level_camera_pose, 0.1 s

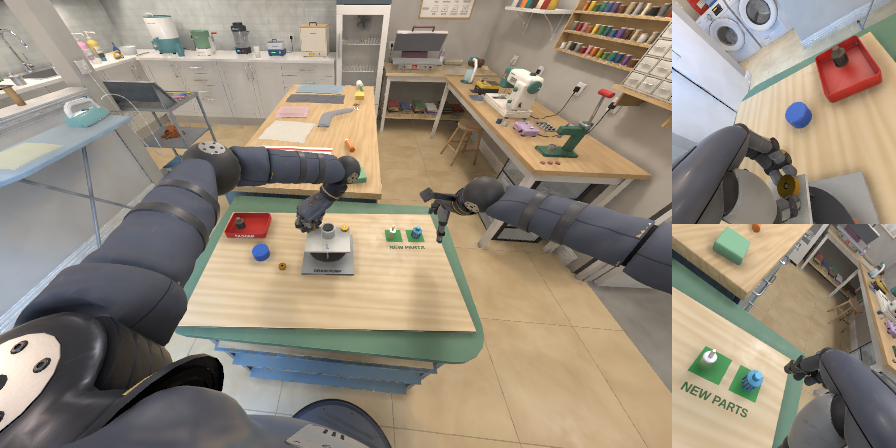R 299 481 467, 0 100 0, 14 0 99, 96, tips 15 -12 123, 21 106 124, 4 106 125, -13 107 122, -28 104 102. L -77 515 491, 0 100 1, 95 0 30, 15, tips 15 -32 124, 24 -62 125, 6 -62 124, -10 -43 56, -22 -42 51. Base. Head 22 46. Camera 648, 0 72 70, 100 0 0
R575620367500600500514500599096t500500500i500500500m500500500r500500500l500500500 L481629373500600501595500530015t500500500i500500500m500500500r500500500l500500500 B500500500 E500500

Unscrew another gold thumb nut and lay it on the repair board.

L480629373500600501595500532000t503479492i498511496m500508497
